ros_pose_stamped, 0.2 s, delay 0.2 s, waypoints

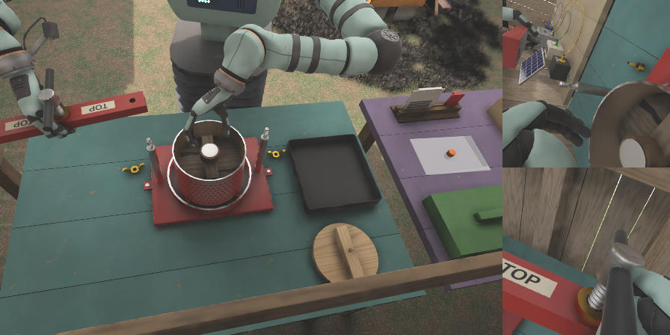R 552 -255 249, -7 41 -91, 99 17 0, 10, tips 10 27 101, 18 52 102, 4 48 104. L 503 12 191, 39 18 -90, -40 91 1, 60, tips 13 -3 104, 18 -76 105, 4 -76 105. Base. Camera 931 62 775, -52 6 -85, -5 99 10
right_pose: {position: {x: 0.5518, y: -0.2547, z: 0.2485}, orientation: {x: -0.630, y: -0.747, z: -0.138, w: 0.162}}
right_gripper: {position: 0.0102}
right_thumb: {thumb_x: 0.0098, thumb_y: 0.0272, thumb_z: 0.1014}
right_index: {index_x: 0.0180, index_y: 0.0518, index_z: 0.1023}
right_middle: {middle_x: 0.0041, middle_y: 0.0482, middle_z: 0.1044}
left_pose: {position: {x: 0.5032, y: 0.0118, z: 0.1914}, orientation: {x: -0.201, y: 0.955, z: 0.050, w: 0.213}}
left_gripper: {position: 0.0602}
left_thumb: {thumb_x: 0.0129, thumb_y: -0.0029, thumb_z: 0.1044}
left_index: {index_x: 0.0177, index_y: -0.0755, index_z: 0.1053}
left_middle: {middle_x: 0.0036, middle_y: -0.0758, middle_z: 0.1050}
base: {forward: 0.0000, left: 0.0000, turn_left: 0.000}

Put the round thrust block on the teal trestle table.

right_pose: {position: {x: 0.5500, y: -0.2564, z: 0.2528}, orientation: {x: -0.630, y: -0.747, z: -0.138, w: 0.159}}
right_gripper: {position: 0.0000}
right_thumb: {thumb_x: 0.0171, thumb_y: 0.0551, thumb_z: 0.0883}
right_index: {index_x: 0.0166, index_y: 0.0348, index_z: 0.0956}
right_middle: {middle_x: 0.0042, middle_y: 0.0348, middle_z: 0.0973}
left_pose: {position: {x: 0.5022, y: 0.0081, z: 0.1888}, orientation: {x: -0.202, y: 0.954, z: 0.046, w: 0.214}}
left_gripper: {position: 0.0604}
left_thumb: {thumb_x: 0.0127, thumb_y: -0.0031, thumb_z: 0.1045}
left_index: {index_x: 0.0176, index_y: -0.0759, index_z: 0.1054}
left_middle: {middle_x: 0.0035, middle_y: -0.0755, middle_z: 0.1050}
base: {forward: 0.0000, left: 0.0001, turn_left: 0.000}
